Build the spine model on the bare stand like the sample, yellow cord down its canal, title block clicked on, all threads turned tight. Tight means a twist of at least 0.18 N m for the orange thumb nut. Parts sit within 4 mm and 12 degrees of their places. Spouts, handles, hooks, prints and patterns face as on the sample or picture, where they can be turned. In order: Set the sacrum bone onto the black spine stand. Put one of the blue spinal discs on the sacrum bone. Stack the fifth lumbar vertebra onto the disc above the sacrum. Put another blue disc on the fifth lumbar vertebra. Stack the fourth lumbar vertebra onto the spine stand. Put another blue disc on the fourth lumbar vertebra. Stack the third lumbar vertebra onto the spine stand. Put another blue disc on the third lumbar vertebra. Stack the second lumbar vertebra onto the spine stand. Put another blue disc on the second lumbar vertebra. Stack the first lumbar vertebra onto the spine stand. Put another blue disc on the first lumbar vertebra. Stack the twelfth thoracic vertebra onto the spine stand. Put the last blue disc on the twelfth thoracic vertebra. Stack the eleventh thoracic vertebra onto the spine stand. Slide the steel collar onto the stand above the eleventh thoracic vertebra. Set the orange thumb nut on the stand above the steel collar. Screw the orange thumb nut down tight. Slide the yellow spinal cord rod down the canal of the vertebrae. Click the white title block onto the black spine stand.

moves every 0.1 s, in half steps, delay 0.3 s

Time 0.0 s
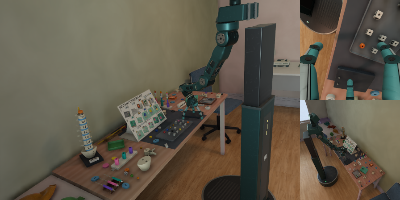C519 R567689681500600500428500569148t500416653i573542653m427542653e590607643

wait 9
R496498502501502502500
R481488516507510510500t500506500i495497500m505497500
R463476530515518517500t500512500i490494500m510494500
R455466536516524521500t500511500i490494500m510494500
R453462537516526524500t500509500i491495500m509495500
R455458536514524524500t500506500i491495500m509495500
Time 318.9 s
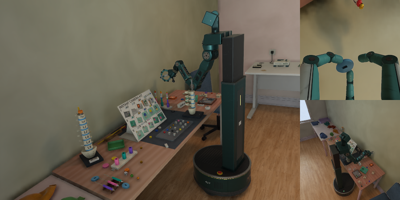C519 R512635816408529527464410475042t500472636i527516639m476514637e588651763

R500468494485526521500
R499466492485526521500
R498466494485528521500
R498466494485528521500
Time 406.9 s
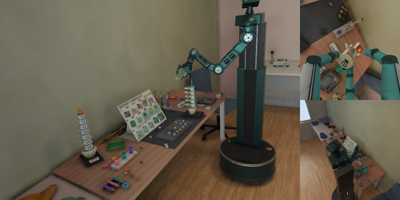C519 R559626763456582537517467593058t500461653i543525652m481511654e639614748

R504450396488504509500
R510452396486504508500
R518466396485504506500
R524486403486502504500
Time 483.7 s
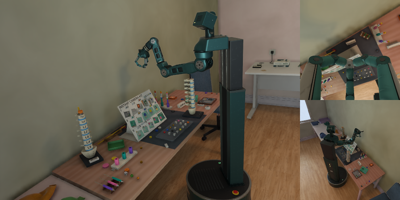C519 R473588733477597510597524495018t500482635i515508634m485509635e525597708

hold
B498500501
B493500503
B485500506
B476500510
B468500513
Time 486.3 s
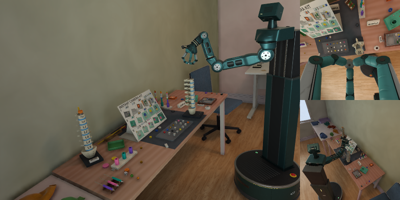C519 R571588708474597502593524527018t500482635i515508634m485509635e625597701

R496502499 B475499509
B484500505
B492500503
hold
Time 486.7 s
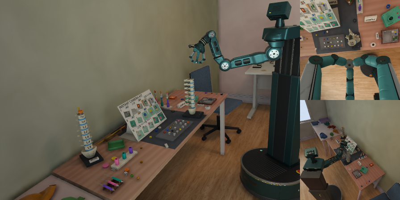C519 R585588708474597501592524531018t500482635i515508634m485509635e640597704

hold
hold
hold
hold
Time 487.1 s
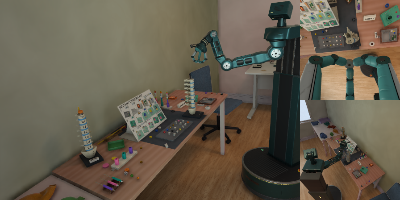C519 R587588709474597501592524531018t500482635i515508634m485509635e644597705

hold
hold
R486530503501494490500
R475560509501490479500i494498497m506498496
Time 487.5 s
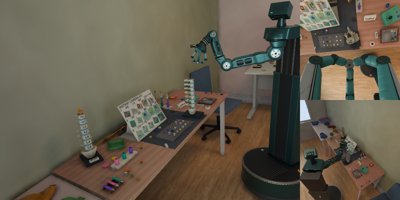C519 R587588708474597501592524532018t500482635i515508634m485509635e644597704

R468578511501486473500i494498497m506498496
R468578511501486473500i494498497m506498496
R472574509501488476500i494498497m506498496
R476564508499490480500i494498497m506498496
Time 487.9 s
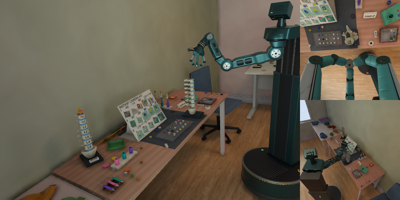C519 R584596709484599500592515536018t500482635i515508635m485509635e644597704

R487538505500494489500i494498497m506498496
Ri494498497m506498496
R500498500501500501500i494498497m506498496
Ri494498497m506498496
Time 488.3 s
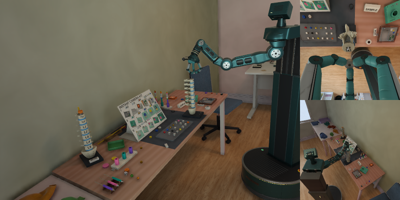C519 R579611711501600499590500544018t500482635i515508635m485509635e643595703

R499500501i494498497m506498496
R486504506501500499500i494498497m506498496
R476506511503500497500i494498497m506498496
R475510509i494498497m506498496
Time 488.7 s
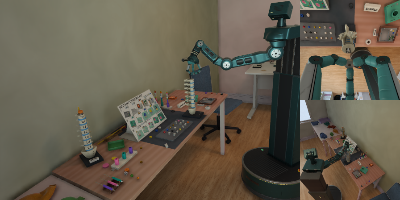C519 R579611711501600500590499544018t500482635i515508635m485509635e643595703

R482514508503500500500i494498497m506498497
R492512503i494498497m506498497
R497508500i494498496m506498496
R500508500i494498497m506498496
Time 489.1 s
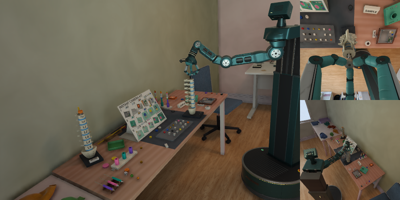C519 R575613713503600501590497544018t500482635i515508635m485509635e642591703

R500510500i494498497m506498496
R500510500i494498497m506498496
R500508500i494498496m506498496
R500506500i494498496m506498496
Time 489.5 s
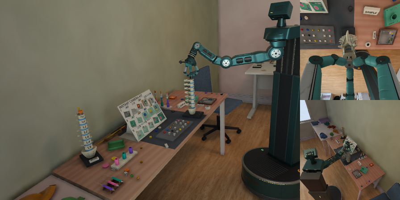C519 R574615713502600502590497544018t500482635i514508635m485509635e642591703

R500504500i494498496m506498496
Ri494498497m506498496
Ri494498497m506498496
Ri494498497m506498496
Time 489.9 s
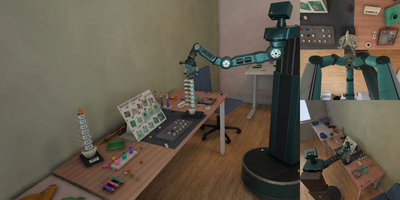C519 R574617713502600502590497544018t500482635i514508635m485509635e642593703

R501500499i494498496m506498496
Ri494498496m506498496
Ri494498496m506498496
R500502500i494499496m506498496
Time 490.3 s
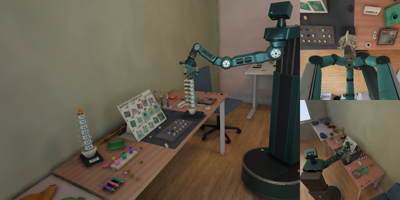C519 R574617713502600502590497544018t500482635i514508635m485509635e642593703

R500512500i494499496m506498496
R501520501i494499497m506498496
R501522501i494499497m506498496
R500516500i494499497m506498496
R500508500i494499497m506498496
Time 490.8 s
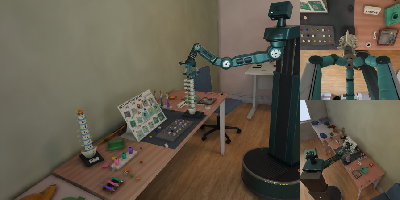C519 R574617713502600502590497544018t500482635i515508635m485509635e643593703

Ri494499497m506498496
R500500500i494499497m506498496
Ri494499497m506498496
Rt500503498i495499498m505498497
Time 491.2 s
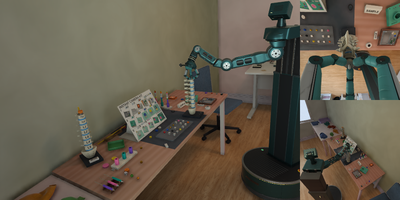C519 R574621713502600502590497544018t500482635i515508635m485509635e643596703

Rt500501499i498500499m502499499
Rt500499500i501500500m499500500
Rt500499500i501501500m499501500
Rt500498500i502501500m498501500
Rt500498500i502501500m498501500
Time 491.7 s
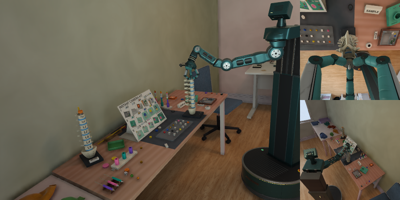C519 R574621713502600502590497544019t500481635i515509635m485509635e643596703

Rt500494500i505503500m495503500
Rt500494501i506503501m494503501
Ri505503501
hold
hold
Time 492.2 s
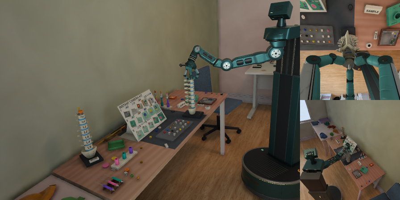C519 R574621713502600502590497544028t500476635i519511635m481511635e643596703

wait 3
Rt500498503i503501503m497502503
Rt500486511i513507511m487508511
Rt500468517i531518518m469518518
Rt500457513i540523513m460523513
Rt500458505i536521505m464521505
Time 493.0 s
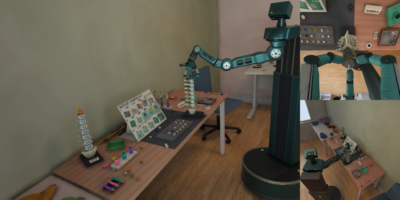C519 R574621713502600502590497544037t500473637i523513637m477513637e643596703

Rt500473499i522513499m478513499
Rt500488498i510506498
hold
hold
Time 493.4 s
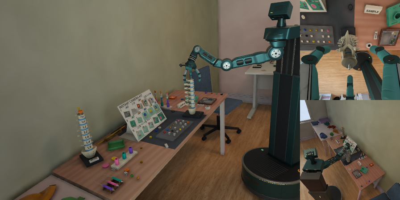C519 R574621713502600502590497544129t500428655i563536654m437536654e643596703

R500464500t500510500i496497500m505497500
R500428500t500513500i491495500m510494500
R493418504501496499500t500511500i490494500m509495500
R492436509504492498500t500507499i491495499m509495499
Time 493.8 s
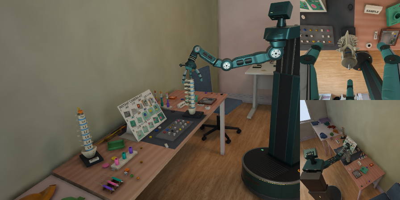C519 R574621713502600502590497544148t500416653i573542652m427542653e643596703

R493462507t500505500i490494500m509495500
Rt500504500i490494500m509495500
Rt500505500i489494500m510494500
R499500499t500507500i490494500m509495500
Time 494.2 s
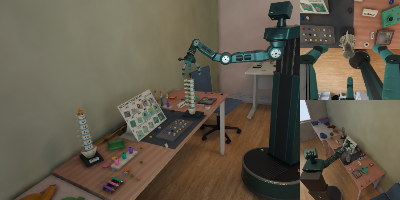C519 R573607714503600503588496547125t500430653i562536653m438536653e641582703

Rt500508500i490494500m509495500
Rt500508500i490494500m510494500
Rt500508500i490494500m510494500
Rt500508500i490494500m510494500
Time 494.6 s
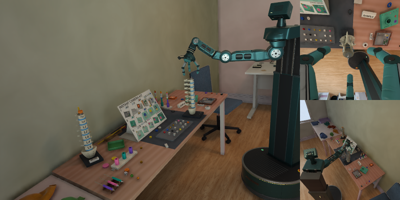C519 R573606715503600504588496547102t500437653i549528652m450529653e641580703

Rt500508500i490494500m511494500
Rt500510500i490494500m511494500
Rt500512500i491495500m510494500 B501500500
Rt500512500i495497500m505497500 B505500502
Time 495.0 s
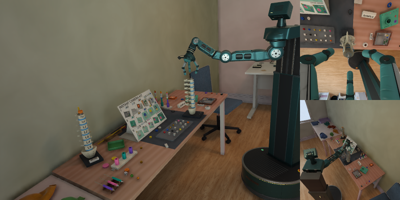C519 R573606715503600504588496547077t500447653i537521653m461522653e641580703

Rt500512500i497498500m504498500 B512500504
Rt500502499i497498499m504498499 B518500507
Rt500504498i492496497m508495497 B524500510
Rt500505500i499500500m501500500 B530500513
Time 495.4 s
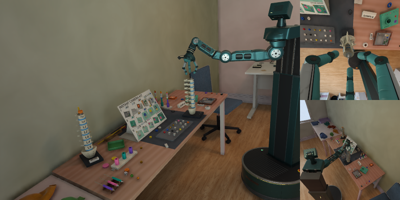C519 R572606714503600504588496547054t500459653i527516653m472516653e641580703

Rt500504500i498499500m503498499 B537501515
Rt500507499i494496498m506496498 B542501517
Rt500501501i503502501m497502501 B547501518
Rt500500501 B551501519
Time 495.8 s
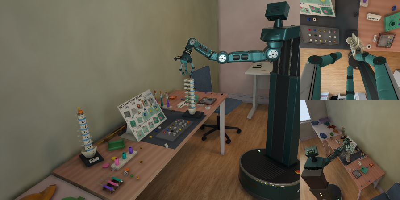C519 R563606706502600504587496550039t500468652i522513651m478513651e632580696

Ri506503502 B556501521
B560501523
B565501525
B568502527
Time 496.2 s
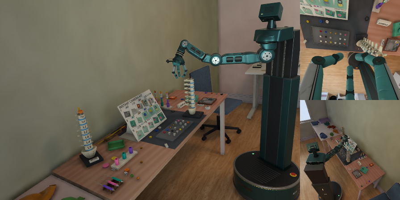C519 R545606688502600504584496554038t500471652i523513652m477513652e614580682

B570502528
B573502528
R502500499 B575502528
B576502529
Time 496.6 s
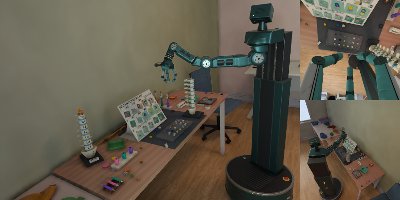C519 R525605666502600504581496559042t500471653i525515653m475515653e591580661

B577502529
B577502529
B577502530
B577502530
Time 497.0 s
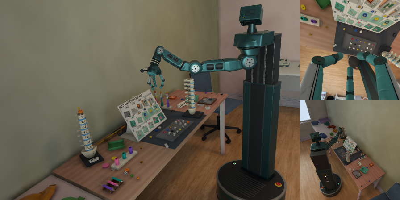C519 R497606630502600504575496567042t500471653i525515653m474515653e566580635

B576502529
B574502528
B571502528
B568502526
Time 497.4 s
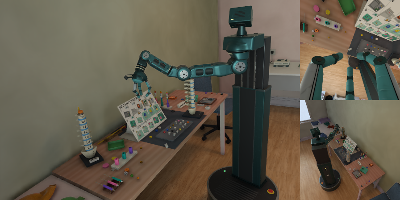C519 R474606595501600505569496573042t500471653i525515653m474515653e543580605

B566502525
B562502523
B558502522
B552501519
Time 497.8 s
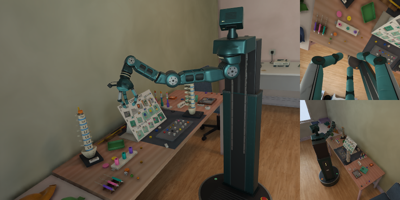C519 R455606559501600505562496578042t500471653i525515653m474515653e523580576

B548501517
R502496506 B543501516
R501498504 B538501515
B532501511
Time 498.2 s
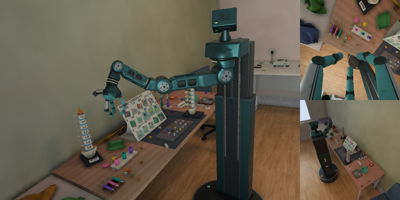C519 R442606530501600505557496582042t500471653i525515653m474515653e509580551

B526501509
B520501506
B514500504
B508500503
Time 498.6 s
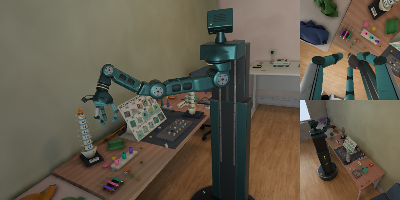C519 R435606510500600505553496584042t500471653i525515653m474515653e501580534

hold
hold
hold
R506536515500508500500 B500500500
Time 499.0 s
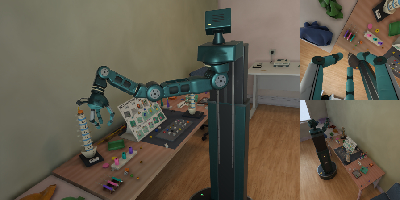C519 R432606503500600505552496585042t500471653i525515653m474515653e497580528

R511574530500514500500
R516600541498518501500
R519598542498520501500
R524602545498522501500
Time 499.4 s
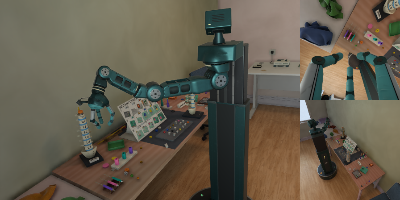C519 R433608504500600505554496584042t500471653i525515653m474515653e497583528

R523602543498522501500
R521604542498520501500
R519604544500520500500
R519602544500520500500
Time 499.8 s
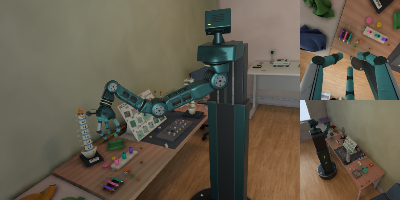C519 R436628513500600503565497576042t500471653i525515653m474515653e502607533

R521602544498520501500
R521602544498520501500
R521602542498520501500
R521602542498520501500
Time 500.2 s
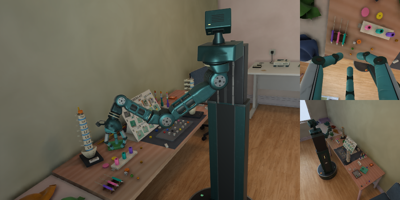C519 R440650522500600502576498565042t500471653i525515653m474515653e510626538

R521600542498520501500
R520590540500518500500
R518576532500516500500
R510544520
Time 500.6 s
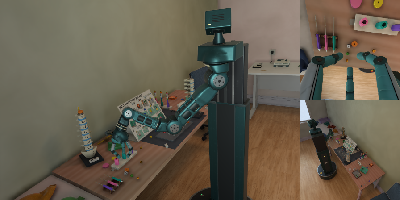C519 R445671531500600500584500554042t500471653i525515653m474515653e521638543

R504516507
hold
hold
R486514496
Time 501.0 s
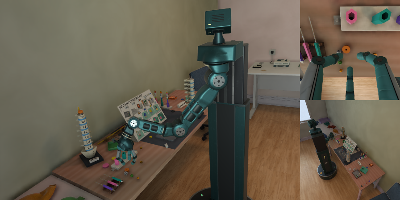C519 R448687537500600500590500544042t500471653i525515653m474515653e528645546

R474528491
R476536490
R486536494
R495534497
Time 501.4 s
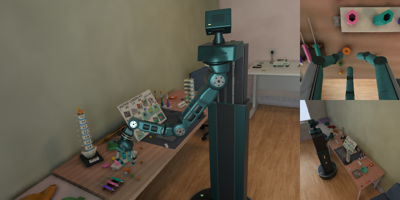C519 R447689537500600500590500544042t500471653i525515653m474515653e527645545

R498530501
R500526500
R500520500
R500510500
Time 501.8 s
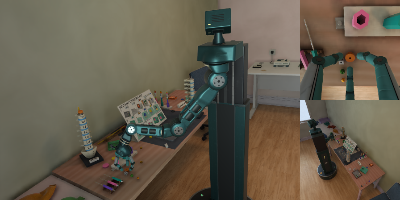C519 R444695536501600500590500544042t500471653i525515653m474515653e525643545

hold
hold
Rt500503500i497498500m503498500
Rt500509500i495497500m508496500
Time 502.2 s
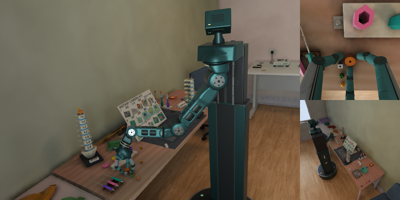C519 R444699536500600500590500544042t500471653i525515653m474515653e525643545

Rt500505500m505497500
Rt500506500i495497500m505497500
Rt500504500i495497500m504498500
Rt500503499i497498499m504498499
Rt500506497i493496496m508495496
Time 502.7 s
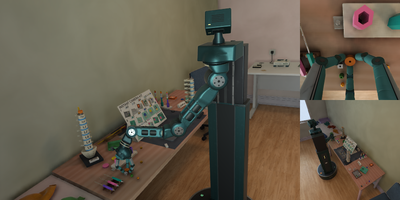C519 R444699536500600500590500544030t500477653i521512653m480512653e526643545

Rt500510495i488493493m513493493
Rt500510495i488493493m513492493
Rt500510496
Ri489493495
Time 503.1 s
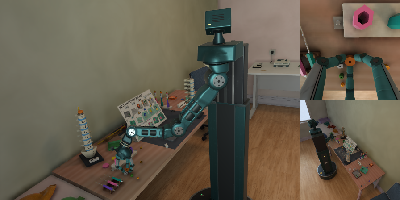C519 R444699536500600500590500544024t500480652i518510652m483510652e526643545

hold
hold
R500482500
R500460500
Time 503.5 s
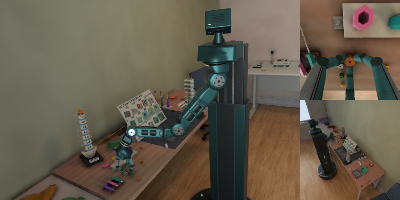C519 R444699536500600500590500544023t500481652i517510651m483510652e526643545

R501436498
R507422496498498501500
R515408494498494501500
R525404493498492499500
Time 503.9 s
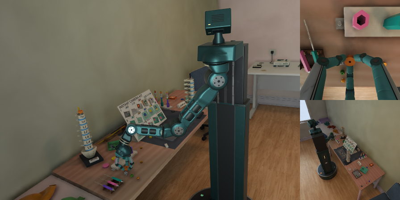C519 R444694536500600500590500544023t500481652i517510652m483510652e525643545

R530402489498488499500
R532406488498488499500
R531416491498488499500
R527430492498490499500
